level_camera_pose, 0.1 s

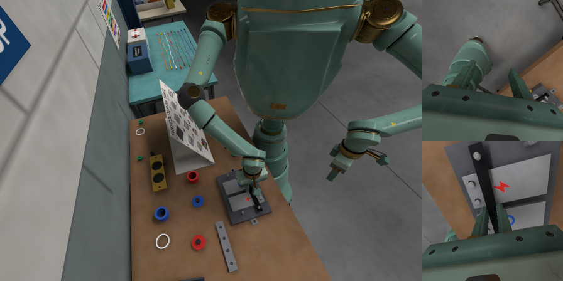R 89 765 383, 0 100 0, -96 0 -28, 17. L 393 664 383, 0 100 1, -72 0 -69, 66. Base. Camera 806, -7 76 65, 100 10 0
R522691346500600500404500472017 L598666346500600501428500431066 B500500500

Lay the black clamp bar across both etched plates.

R522691346500600500404500472041
